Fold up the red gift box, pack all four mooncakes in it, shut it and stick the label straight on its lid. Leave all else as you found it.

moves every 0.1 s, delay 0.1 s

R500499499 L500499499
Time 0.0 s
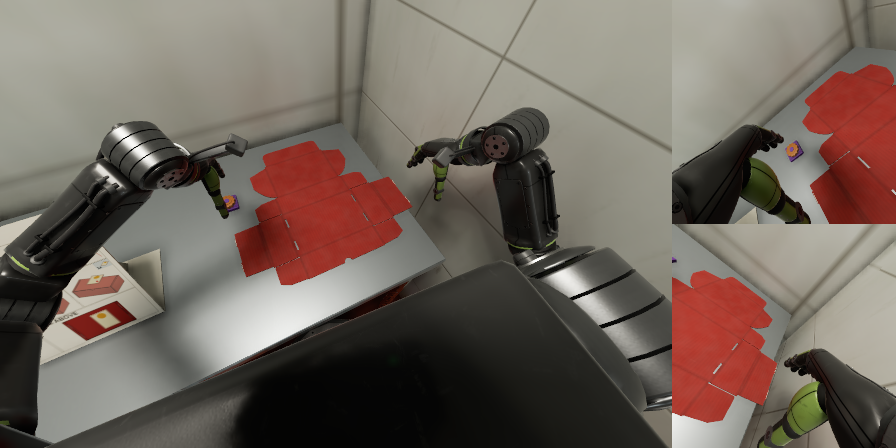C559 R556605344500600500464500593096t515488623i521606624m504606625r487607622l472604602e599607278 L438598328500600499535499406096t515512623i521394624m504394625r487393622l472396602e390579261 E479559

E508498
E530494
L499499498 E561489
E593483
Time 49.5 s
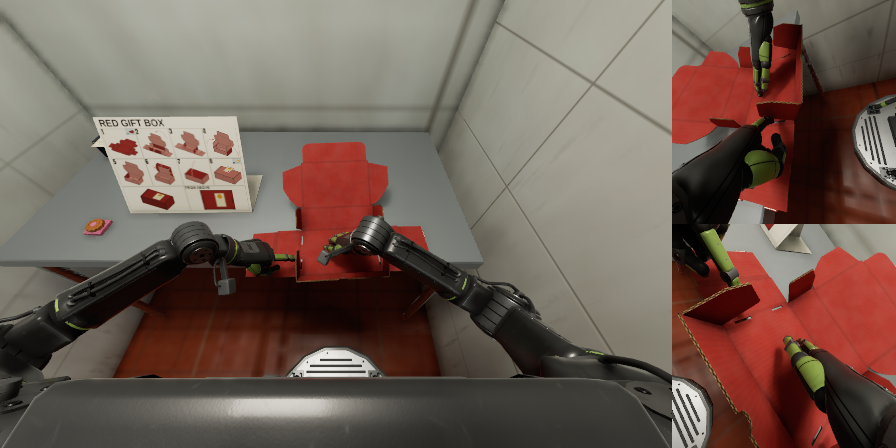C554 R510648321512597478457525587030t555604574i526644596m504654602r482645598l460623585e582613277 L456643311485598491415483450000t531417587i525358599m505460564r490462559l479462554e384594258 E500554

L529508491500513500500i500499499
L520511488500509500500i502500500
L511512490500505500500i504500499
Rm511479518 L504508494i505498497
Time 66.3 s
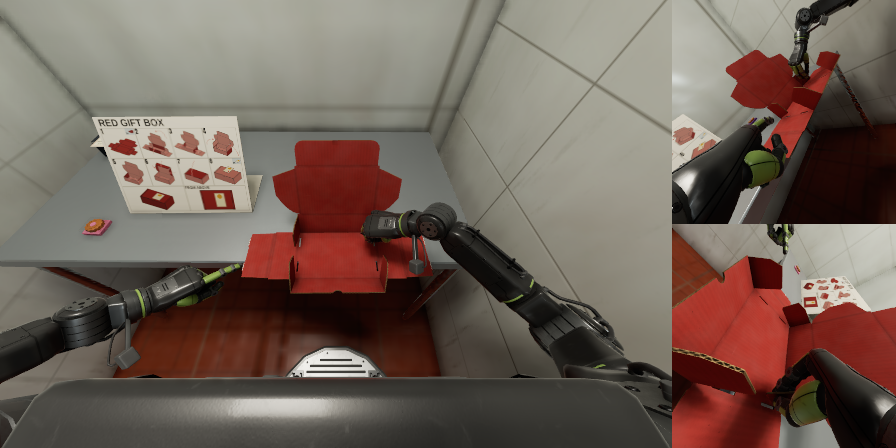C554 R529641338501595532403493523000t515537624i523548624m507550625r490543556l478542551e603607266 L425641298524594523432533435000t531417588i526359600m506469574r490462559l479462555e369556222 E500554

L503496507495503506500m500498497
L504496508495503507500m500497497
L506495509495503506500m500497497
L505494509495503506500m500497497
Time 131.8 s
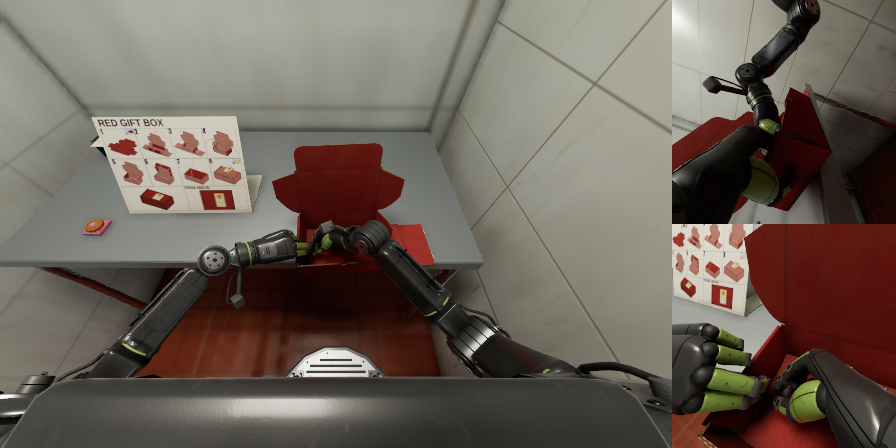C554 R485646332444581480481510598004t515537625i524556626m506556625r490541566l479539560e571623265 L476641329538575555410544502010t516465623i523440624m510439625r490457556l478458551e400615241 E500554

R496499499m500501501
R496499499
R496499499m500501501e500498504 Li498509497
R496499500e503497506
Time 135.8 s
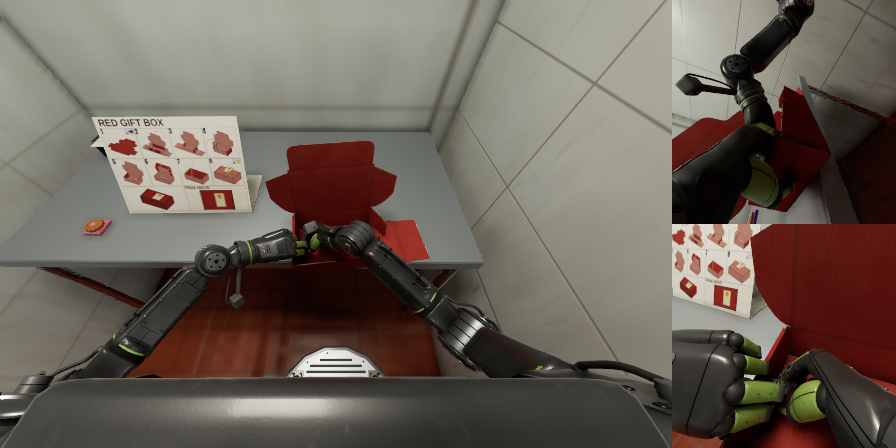C554 R479646332445582482483510598004t515537625i523556625m506557626r490541566l479539560e567622268 L474641329524580554405532495007t514468623i523446622m506445623r490457556l478458551e399613243 E500554

R491500494i507516503 L512500501495495508500
R491500495 L511499501494497506500
Rm501501500 L509499502492500503500t505468487
Ri506514503 L508499502490503499500
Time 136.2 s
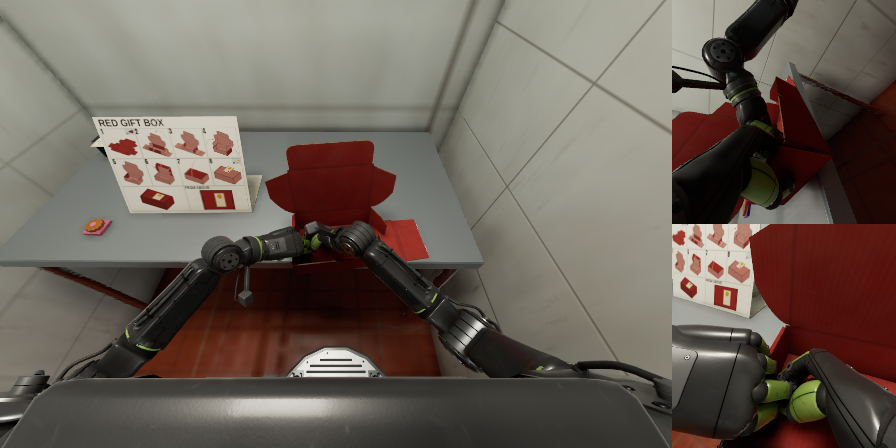C554 R479646332445581482483510598004t515537625i525558626m506555625r490541566l479539560e567622268 L474642330509587549403518487007t514470623i522448621m506447622r490457556l478458551e402615248 E500554

L508498502488504498500m500506497
Ri505513503 L508499502487504497500
L508499502488504497500
L508499502488504497500
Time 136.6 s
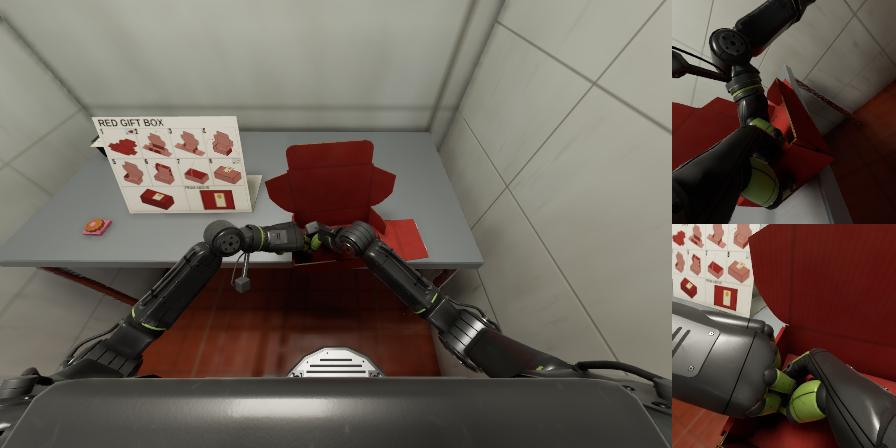C554 R479646332445581482483510598004t515537625i525558626m507556625r490541566l479539560e567622268 L474642330512594532402516488007t514470624i522448621m506448621r490457556l478458551e402613256 E500554

Ri504512502 L509499502488503497500
L509500502489503497500
L508500501490503497500
Ri504511503 L508500501490502497500
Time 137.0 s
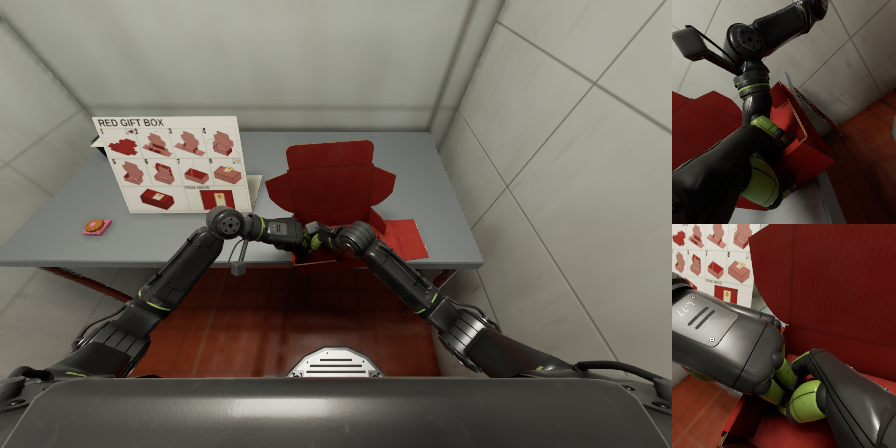C554 R479646332445581482483510598004t515537625i524558626m507556625r490541566l479539560e567622268 L474641330514598516402516489007t514471624i522448621m506449621r490457556l478458551e404611263 E500554

L508501502489502497500
Ri504510503 L508502502491502497500
L508504501495501497500
hold
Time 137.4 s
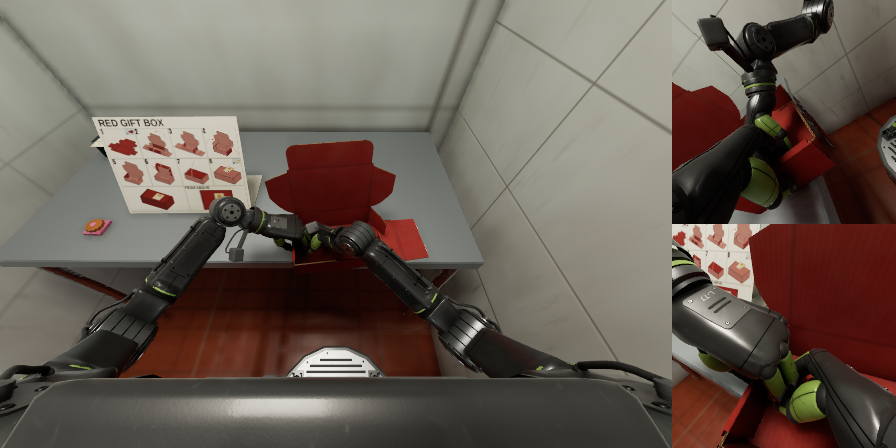C554 R479646332444581482483510598004t515537625i524558626m507556625r490541566l479539560e567622268 L474641330515599504402516490007t513472624i522449621m506450620r490457555l478458551e406611267 E500554

Ri503509502 L507506500497500498500
hold
Ri503509501
Ri503508501
hold
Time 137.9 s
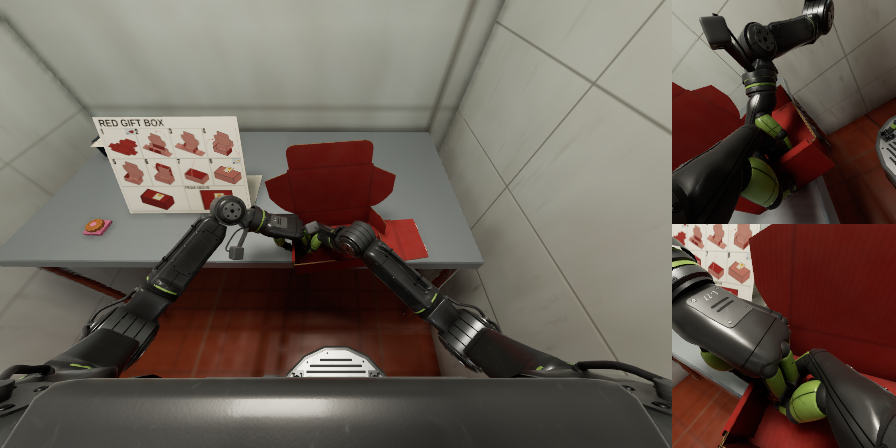C554 R478646332444581482483510598004t515537625i524558626m507556625r490541566l479539560e567622268 L475641331515599504402515490007t513472624i522449621m506450620r490457554l478458551e406611267 E500554

hold
Ri503506502 L507508500
L507509500
L507511500
Ri503505502 L507512500
L507513500
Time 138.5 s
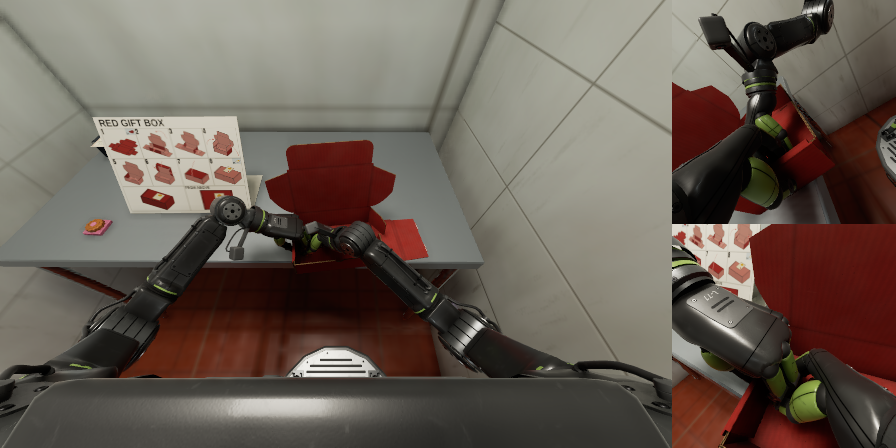C554 R479646332444581482483510598005t515537625i524558626m507556625r490541566l479539560e567622269 L475641331515599505402516490007t514472624i522449621m506450620r490457554l478458551e406611268 E500554

Ri503504502
R491500496i503503501 L507514500
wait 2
R492500496i503502501 L506513500t504470489i500498501m499500500
Ri502502500 L505513500t503474492i500496502m500498501
R493500496 Lt503477494i500495502m500497502
R493500496i502501500 L504513500t503480494i500495501m500497501
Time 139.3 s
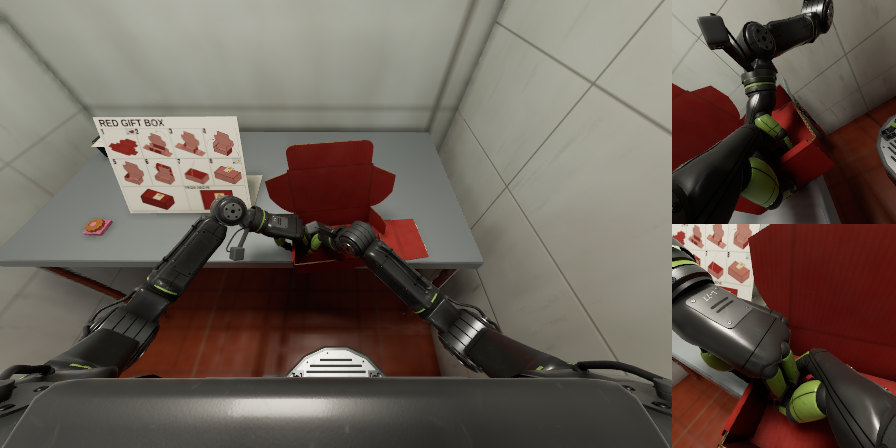C554 R479646332444581482483510598005t515537625i524558626m507556625r490541566l479539560e567622269 L475641331515599505402515490010t514473624i522447622m506449621r490457554l478458551e406611268 E500554

R494500496 L503513499t503481495m500497501
R495499497i501500500 L502513499t502482495i501497501
R495499497i501499500 L501513499t502483496m500498501
Ri500498500 Lt502484496i501498501
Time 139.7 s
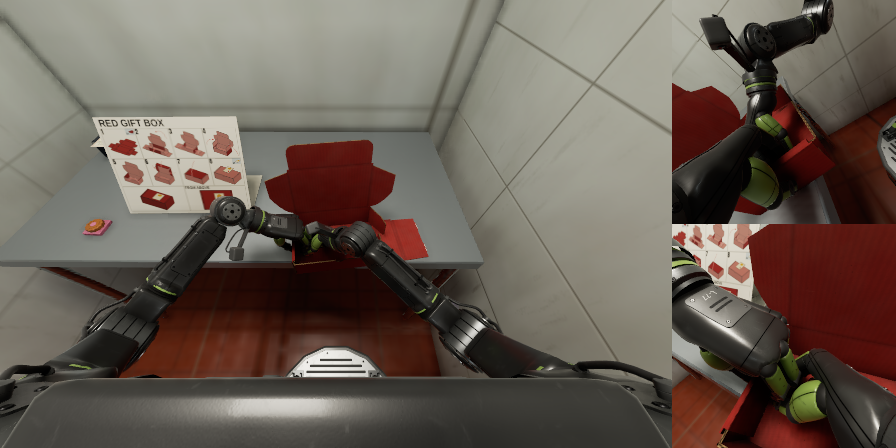C554 R479646332444581482482510598005t515537625i525559626m507556625r490541566l479539560e567622268 L474641331516599505402516490014t514473624i523442623m506446622r490457554l478458551e405611267 E500554

Li500499500
R500500501500500500500i500497499 L500500501500500500500i500499500
Ri500497499
Ri500498499
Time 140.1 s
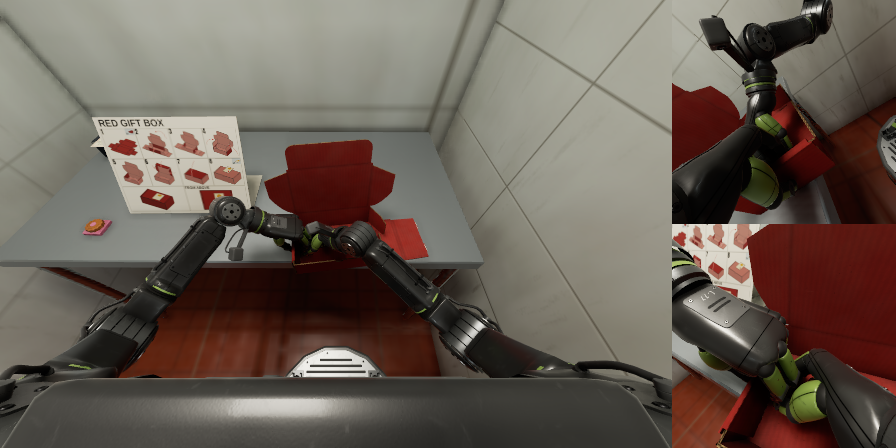C554 R479646332444581482483510598003t515537625i525556625m507555625r490541566l479539560e568622268 L474641330514599506402515490013t515471624i523441624m506445623r490457555l478458551e405610267 E500554

Lt501486496i500501500m500501500
hold
Rm500501501 Lt501486497
R498499497i499500501 L502504499498499498500
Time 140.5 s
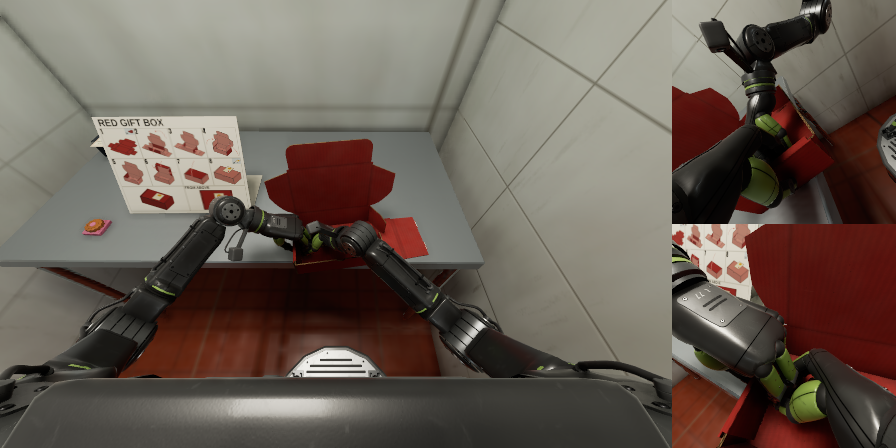C554 R479646332444581482483510598003t515537625i524555625m507555625r490541566l479539560e568622268 L474641330515599506402516490012t515470624i523441624m506445623r490456555l478458551e405610267 E500554

R496499495500499501500 L502507499497499498500
R495499495499498501500 L502511499496499498500t501486496
R495500495499498501500m499501500 L502515498495499498500m500499500
Ri500499499 L502517498
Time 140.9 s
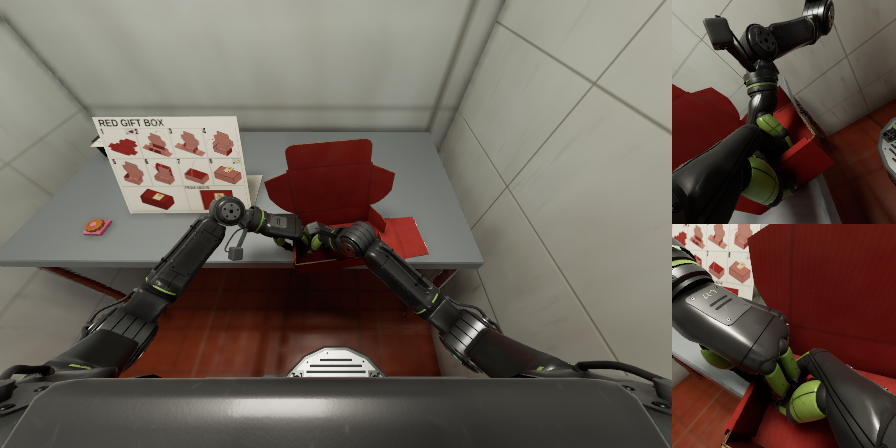C554 R479646332444581481482511598004t515537625i523557626m506556626r490541566l479539560e567622268 L475641331517598505402517489012t514472625i523442624m506447622r490456555l478458551e406611267 E500554

Ri500498499 Lt502485496
R500500501500500500500 L500500501500500500500
Ri500497499m501500500 Lm500497502
Rm501500500 Lm500500501
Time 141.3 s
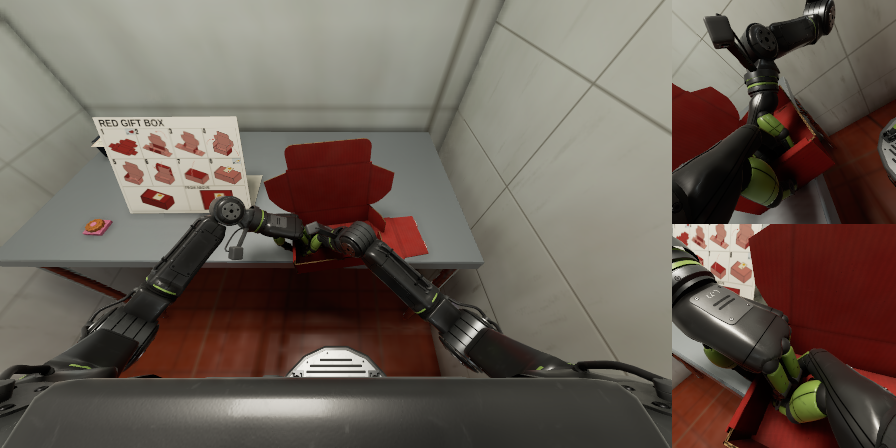C554 R479646332444581481482511598003t515537625i523555625m506556625r490541566l479539560e568622268 L474641331516599505402516490010t515469624i523442624m506445622r490457555l478458551e405610267 E500554

Lt501487497
Ri501499500
hold
L502504499
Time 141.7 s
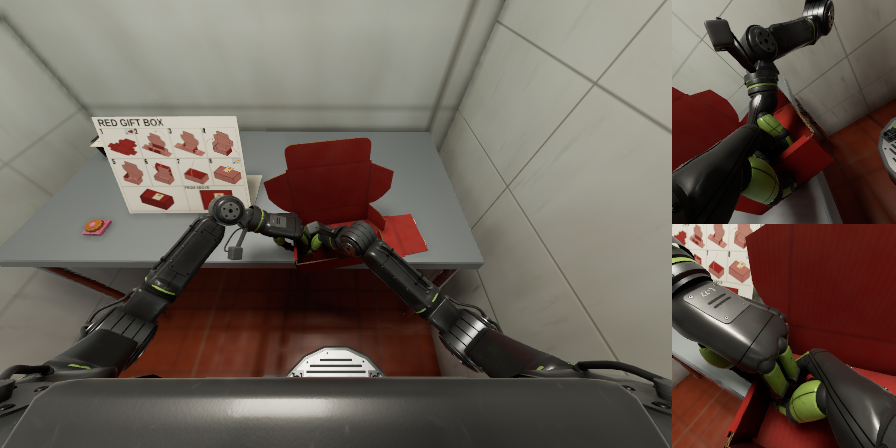C554 R479646332444581481482511598003t515537625i524555625m507556625r490541566l479539560e568622268 L474641331516599505402517490010t515469625i523442624m506446623r490456555l478458551e405610267 E500554

R498499497i500500499 L502508498498499499500
R498499496500499501500 L502512498496499499500
R497499496m500500501 L502516497
R498499497 L502518497496500499500
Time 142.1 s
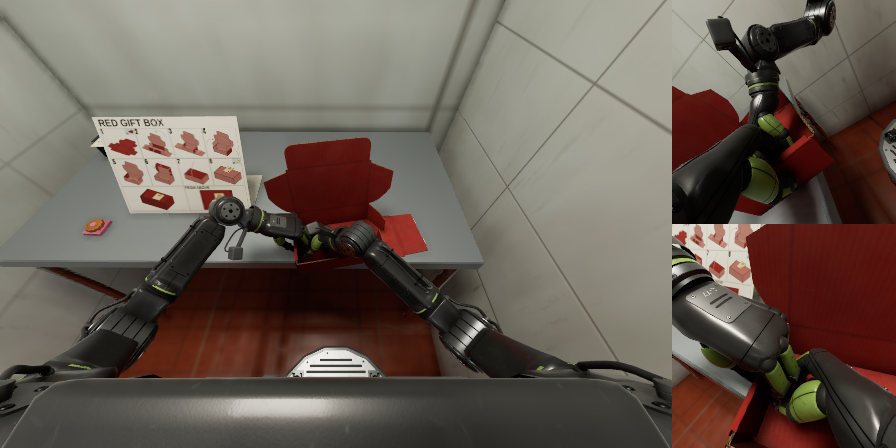C554 R479646331444581481482510598004t515537625i524556625m507556625r490541566l479539560e568622268 L475641331517598504402518489010t515470625i523442624m506447622r490456555l478458551e406611267 E500554

Rm499500501 L501518497
Ri500498500
L501519497496499499500
hold
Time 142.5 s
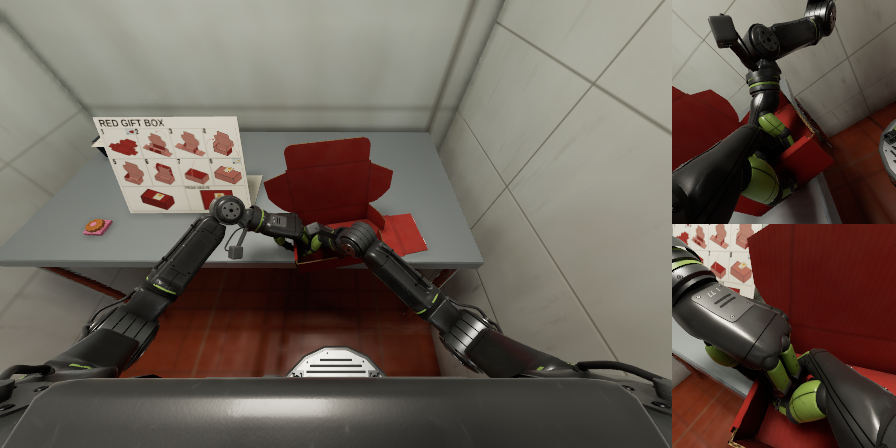C554 R479646331444581481482510598004t515537625i524557625m506556626r490541566l479539560e568622268 L475641331518598504402518489010t515470625i523442624m506448622r490457555l478458551e406611268 E500554

R498500499500499501500
Ri501497500
hold
Rm500501500
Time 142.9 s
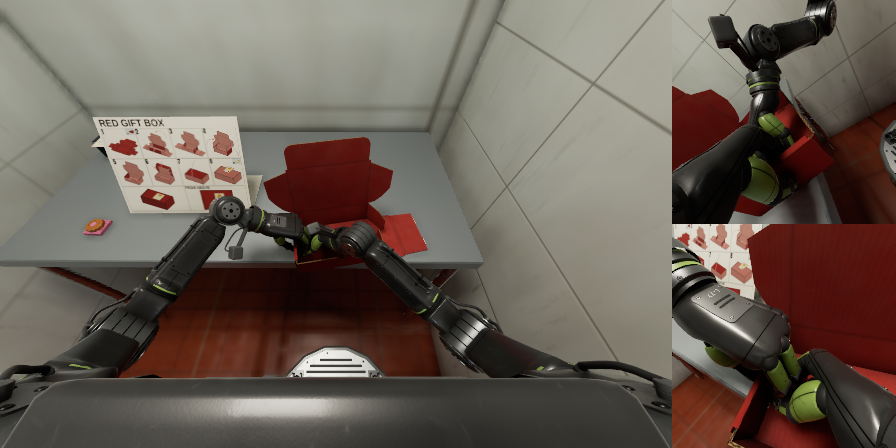C554 R479646332444581481481510598004t515537625i524556626m506556626r490541566l479539560e568622268 L475641331518598505402518489010t515470625i523442624m506449621r490456555l478458551e406611267 E500554

R499500499
R506499502500493500500i500498499 L501516497
R515497508500486500500 L501513497
R525493513500486501500i499497499m501501500 L501511497
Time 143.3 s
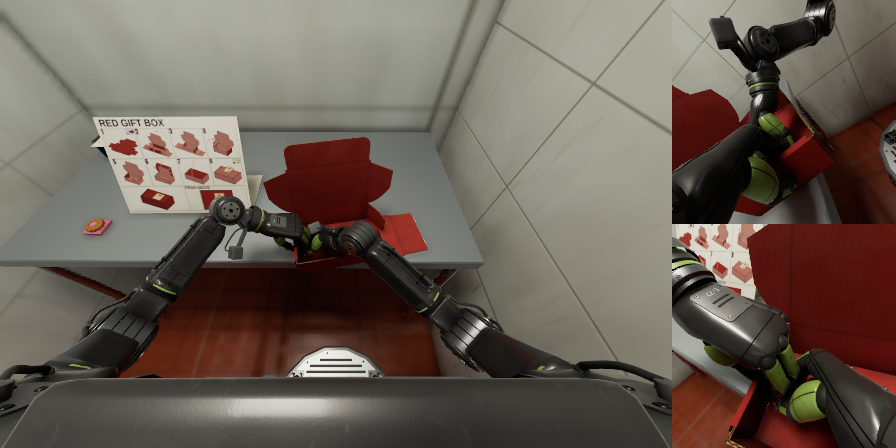C554 R481646332446581477474511596003t515537625i525556625m506556625r490541566l479539560e572620272 L475641331518598504402518489010t515470625i523442624m506447622r490456555l478458551e406611268 E500554

R530488514501490501500i499500500 L501509497
R529482508504493498500i500501501
R521481502506496497500m500499500
R509490499504499498500i500501500
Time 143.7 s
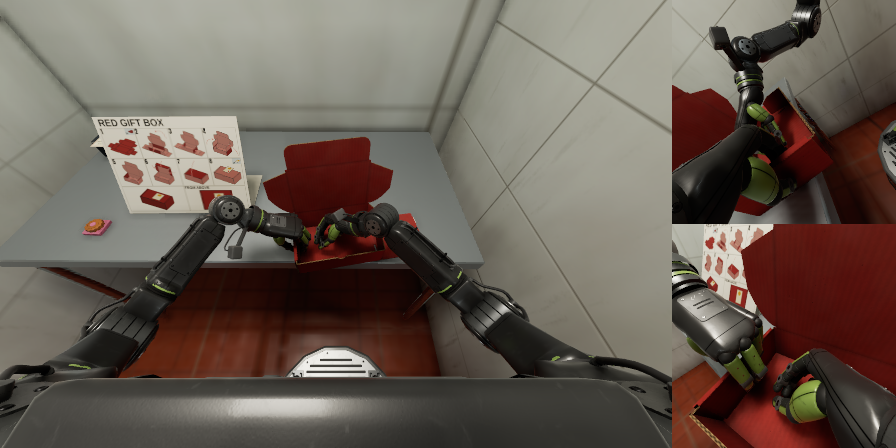C554 R492640336451583472461508592004t515537625i524555626m507557625r490541566l479539560e581615275 L474641331518598503402518489011t515470625i523442624m506446623r490456555l478458551e405611267 E500554

R502497499
hold
hold
L500499500500500500500
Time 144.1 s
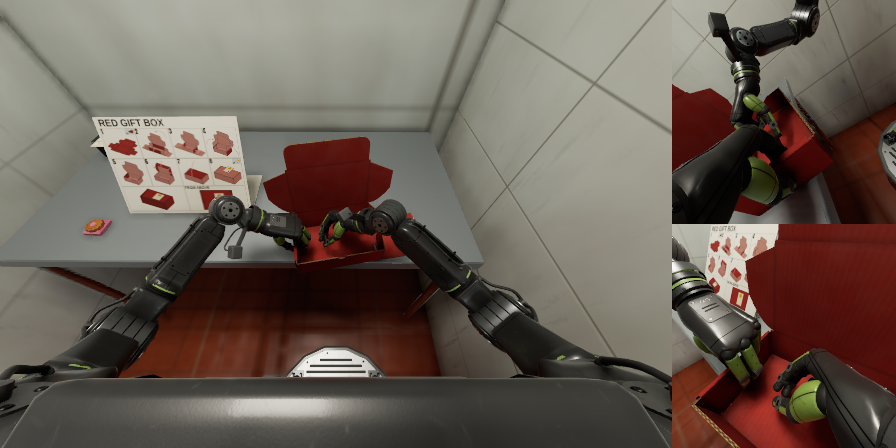C554 R494639335452584474461506592003t515537625i524556625m507556625r490541566l479539560e582615275 L475641331518598503402518489011t515470625i523442624m506446623r490456555l478458551e406611267 E500554

hold
Lt501488496i500502500m500502500
Lt500492497i500503499m500505498
Li500504499
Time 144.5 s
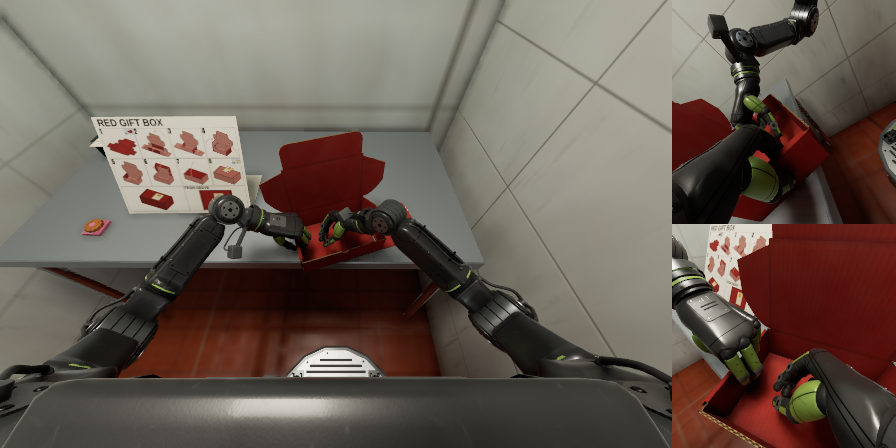C554 R493639335452584474461506592003t515537625i524556625m507556625r490541566l479539560e582614274 L474641331517598504402518489006t516465624i523441624m506445624r490457556l478458551e405610266 E500554

hold
R501498499 L500501498t500491498
R502497499501500500500 L500503498499500500500
R502497500 L500506497498500500500
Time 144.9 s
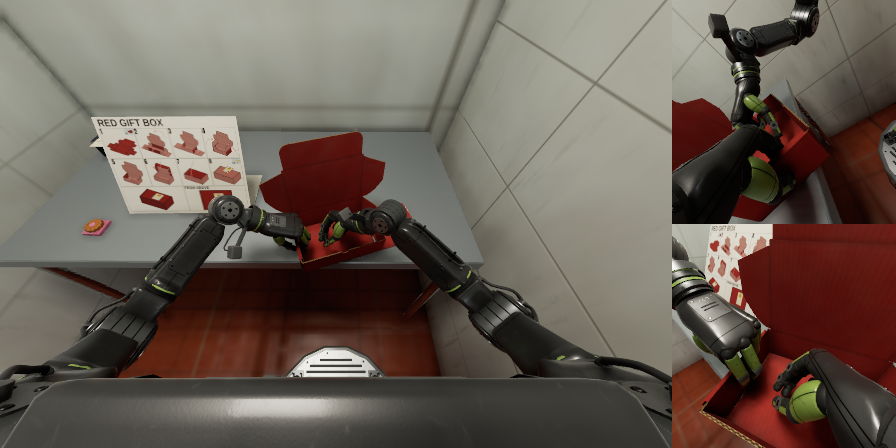C554 R494638335452584474461506592003t515537625i524556625m507556625r490541566l479539560e582614274 L474641331518598504402518489006t516465624i524442624m506446624r490457555l478458551e405610266 E500554

R502497500501500499500 L500508496
R503493498504499498500 L500509495498500500500
R505484493509498496500
R506477488513497494500 Lt501489497i499502500m500502500
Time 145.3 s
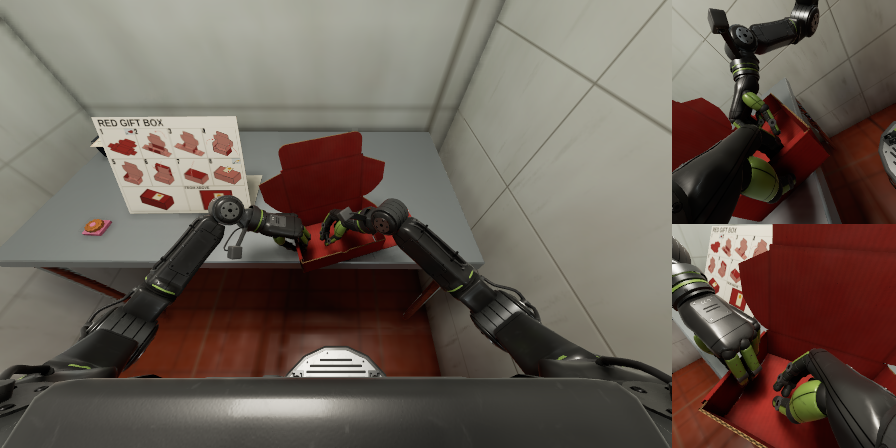C554 R495636335454586478460502592003t515537625i524556625m507556625r490541566l479539560e584614274 L474641331518598504402518489006t516465624i523443624m506446623r490456555l478458551e405611266 E500554

R506476485515496493500
R503481482516496494500
R500487479516497495500
R498491476517498496500
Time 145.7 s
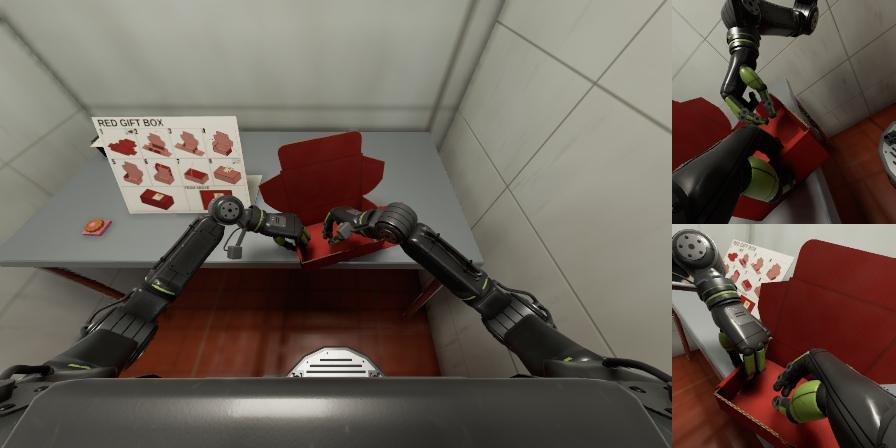C554 R497627329463593497455485588003t515537625i524556625m507556625r490541566l479539560e588614271 L474641331518598503402518489006t516465624i523442624m506446624r490456555l478458551e405610267 E500554

R497493474517498496500
R495495472516498496500
R491499471516498497500
R486504471516499497500
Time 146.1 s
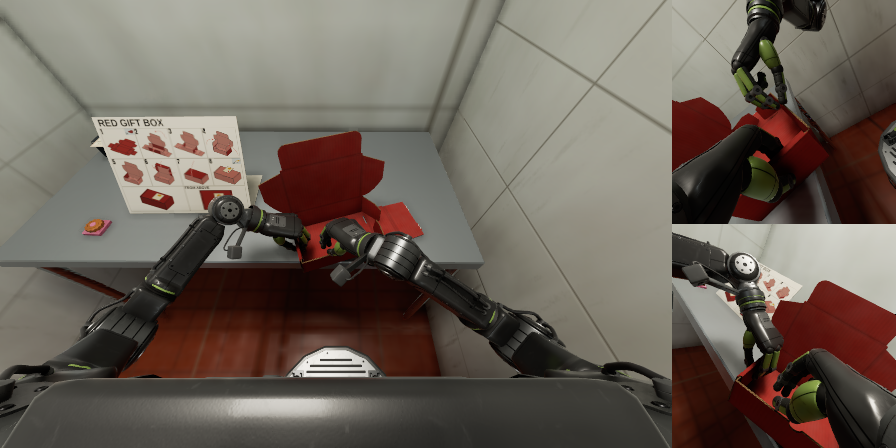C554 R496625318468593520452466581003t515537625i524556625m507556625r490541566l479539560e588619260 L474641331518598503402518489006t516465624i523442625m506446624r490456555l478458551e405610267 E500554

R481511470516500497500
R479518474514500498500
R480525486508500499500
R484525497503500500500
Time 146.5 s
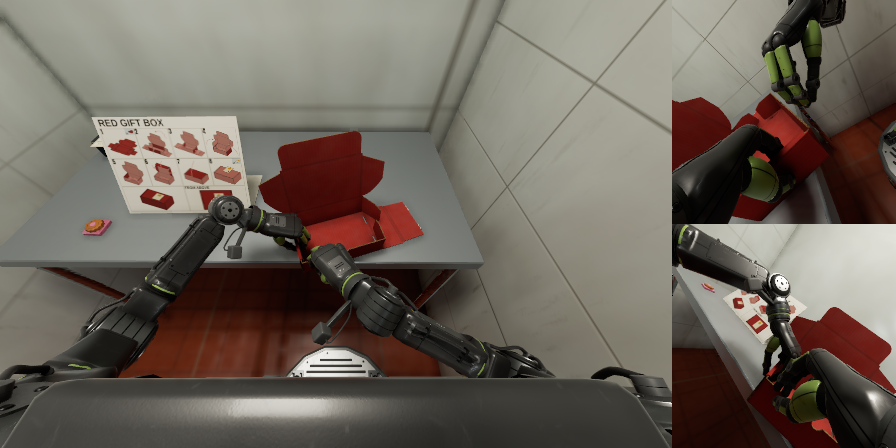C554 R488631308471587539450451571003t515537625i524556625m507556625r490541566l479539560e582625246 L474641331518598504402518488006t516465624i523442625m506445624r490456555l478458551e405610267 E500554

R491517505501500500500e494502500 L501509496
R497507509
R499502509
R500501508m500503501
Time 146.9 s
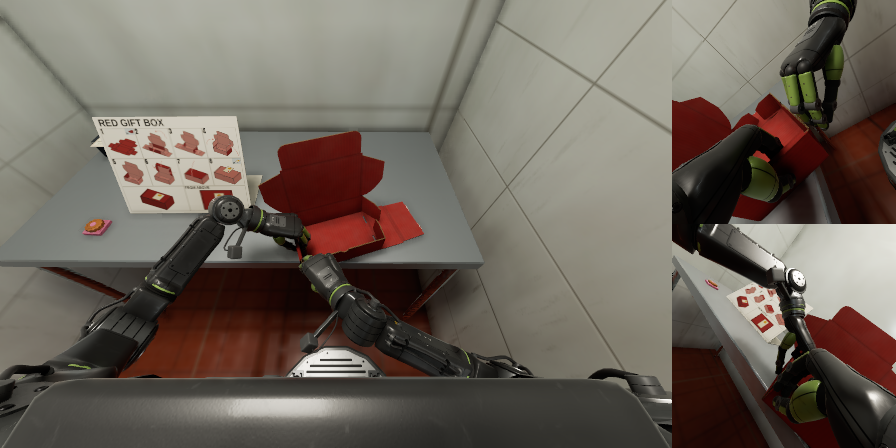C554 R484637310471586541450450570002t515537625i524556625m507553624r490541566l479539560e580626247 L474641331518598503402518488006t516465624i523442625m506445624r490456555l478458551e405611267 E500554

R500500506
R501500505m499504502
Rm499505502
Rm500506502
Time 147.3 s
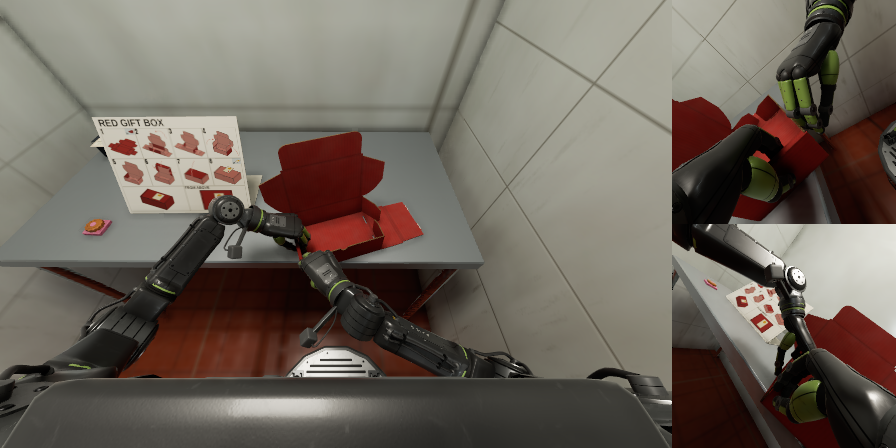C554 R483637311471586541450450570002t515537625i524556625m506552624r490541566l479539560e580626248 L474641331518598503402518488006t516465624i523442625m506445624r490456555l478458551e405611267 E500554

Rm500507502
Rm500508503
L500509496498500500500
Rm500509504 L500511496
Rm500509504 L500513496
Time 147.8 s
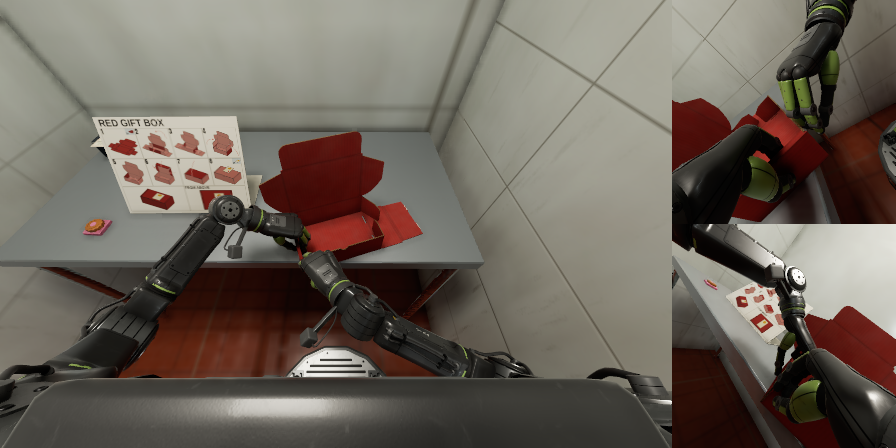C554 R483637311471586541450449570002t515537625i524556625m506553624r490541566l479539560e580626248 L474641331518598503402518488006t516464624i523442625m506445624r490456555l478458551e405611267 E500554

Rm501510503 L500515496
L500517496
L500518496
Rm500510503
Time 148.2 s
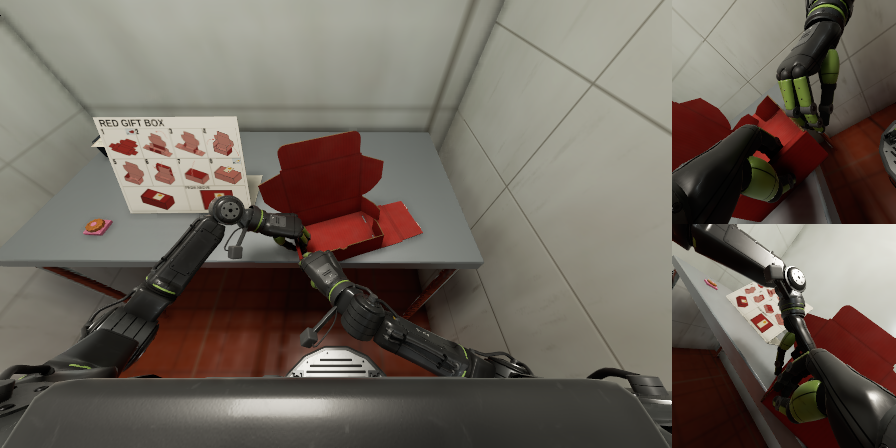C554 R483637312471586541450450570003t515537625i524556625m506555625r490541566l479539560e580626248 L474641332518598504402518489006t516465624i523442625m506446624r490456555l478458551e405611268 E500554

L501518496
hold
hold
R504492500t500491500i500510500m500520502 L500511496
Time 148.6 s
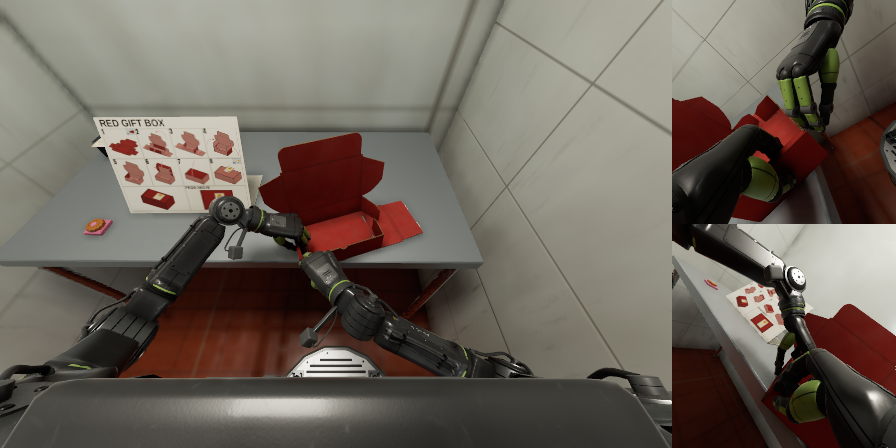C554 R483637312471586541450450570003t515537625i524556625m506555625r490541566l479539560e580626248 L474641332518598505402518489006t516465624i523442625m506446624r490456555l478458551e405611268 E500554

R509485496t500486500i500514500m500525501 L500505496
R517482497498499499500m499526500 L501500496
R525483498496498497500m500514499 L501497496
R535482503493497495500m500497500 Lm500503498
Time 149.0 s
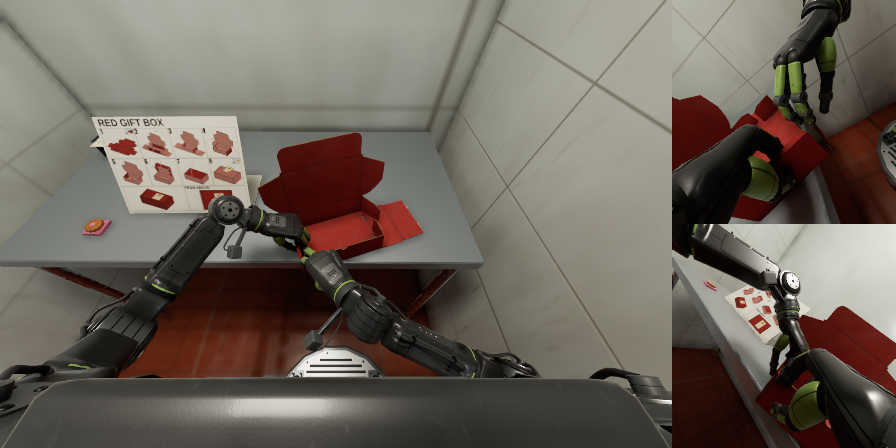C554 R489631309472588539449452571035t515525625i524569625m506581626r490541566l479539560e586623249 L474641330517599502402517489006t516464624i523441625m506445625r490457556l478458551e405610267 E500554

R543483509491496493500m501489500e539472531 L501498499t500492497i500503499
R543486518489499492500m500489500e535470533 Lt500494498i500502499m500502499
R540490527488504492500e523473530 L501498500
R538494533488507492500m500497500
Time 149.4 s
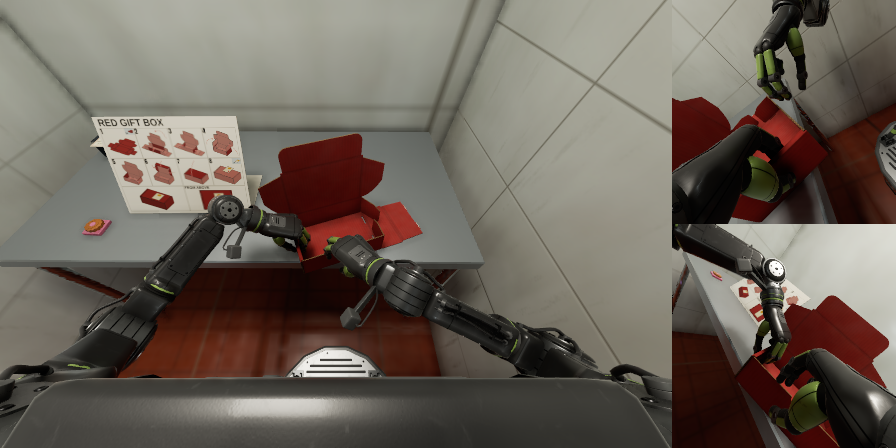C554 R506626315480595526443468575032t515523625i524570625m506572625r490541566l479539560e599611262 L474640330517598502402517488006t516464624i523441625m506444625r490457556l478458551e405610267 E500554

R537497534489507492500 Lt499494498
R534504531492505494500
R530512526496503497500
R522520516499502499500
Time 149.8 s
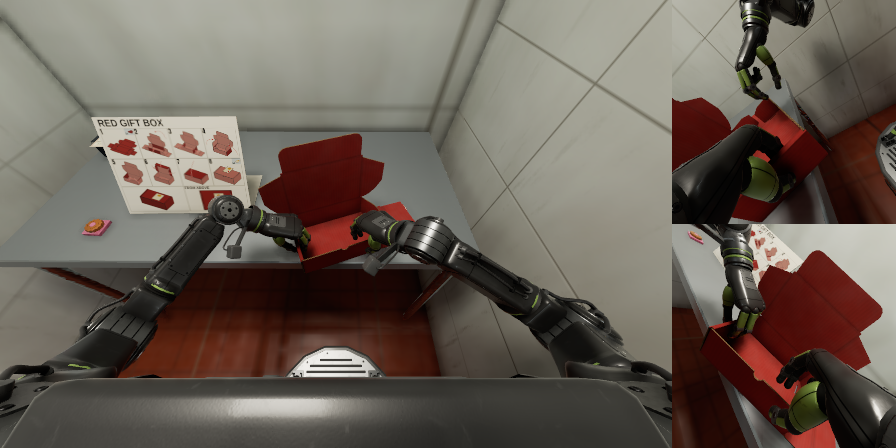C554 R523627328492599513447485584031t515523625i524570625m506570625r490541566l479539560e606604267 L474640330518598501402518488006t516464624i523441625m506444625r490457556l478458551e405610266 E500554

R513524505
R507520495
R505514488500501499500
R502506483500504500500 L499499499500501500500
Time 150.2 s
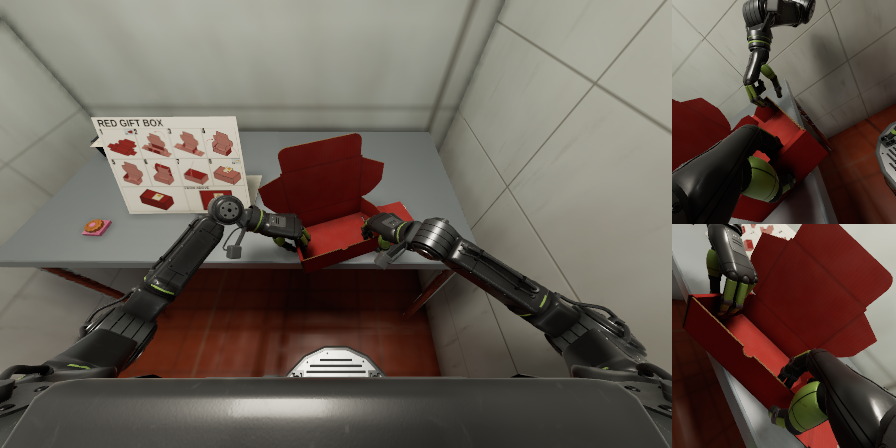C554 R528636330493599512448486584031t515523625i524570625m506570625r490541566l479539560e608604261 L474640330518598501402518488006t516464624i523441625m506444625r490457556l478458551e405610266 E500554

R499501481500507500500 L498499499500503500500
R496500480500509500500 L498499500500503500500
R494500480500509500500 L498499500500503500500t500492497i500503499m500504498
R493500480500510499500 L498499500500504499500t500491497
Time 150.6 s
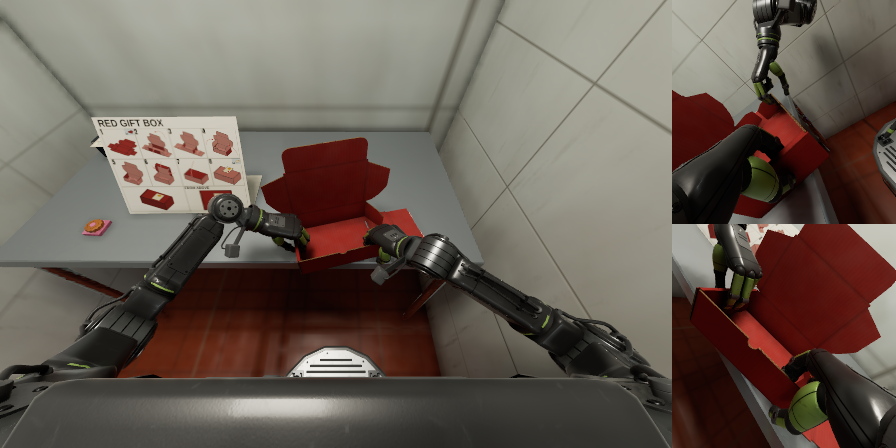C554 R527637322494599513458486590032t515523625i524571625m506570625r490541566l479539560e606609256 L474640330517599501402517492006t516465624i523442624m506444625r490457556l478458551e405610268 E500554

R493500480500510499500 L498499500500504499500t500490497
R493500481500510500500i500499500 L498499500500503500500t501489497m499505498
R493500482500510500500 L498499499500503500500
R494500485500508500500i500498500 L498499499500503500500
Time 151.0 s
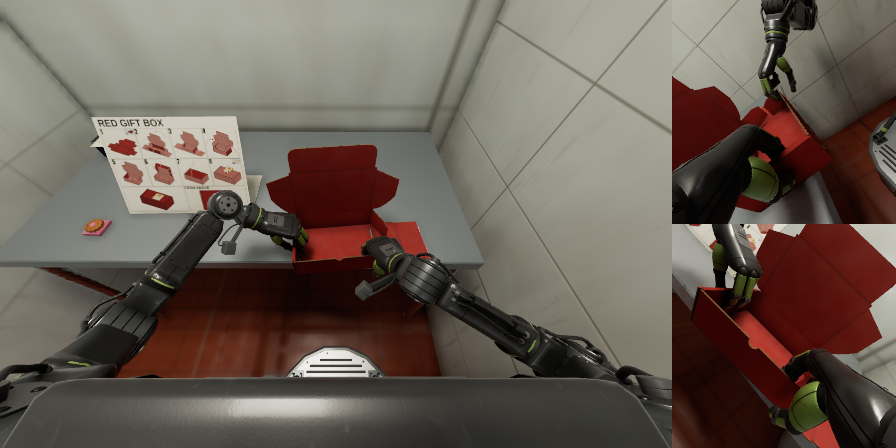C554 R525638314496599514473486595032t515523625i524571626m506570625r490541566l479539560e599615251 L473640330517598500402517498006t515465624i523443624m506445625r490457556l478458551e405609269 E500554

R496499489500506500500 L499499500
R498499494 Lm500505497
hold
hold
